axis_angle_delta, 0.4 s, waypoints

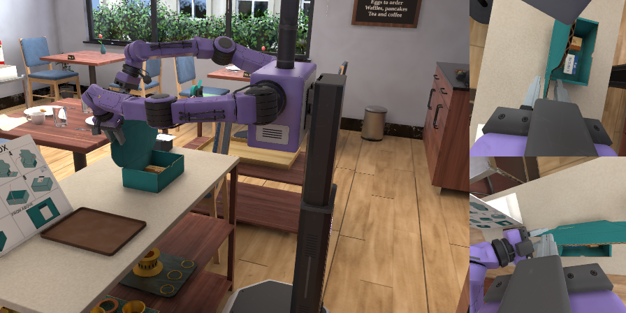R 664 68 323, 27 25 -93, -3 -96 -27, 0. L 649 125 202, -3 -48 -88, -100 3 2, 30. Base. Camera -204 1408 722, 27 -89 -36, -95 -30 3

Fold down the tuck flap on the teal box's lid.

right position: 0.6 0.5 -2.1; rotation: 0.46 -0.88 -0.14 0.9; gripper: 0.5
left position: -0.1 -0.1 -0.1; rotation: 0.39 -0.91 0.14 0.5; gripper: 0.0
base: 0.0 0.0 0.1
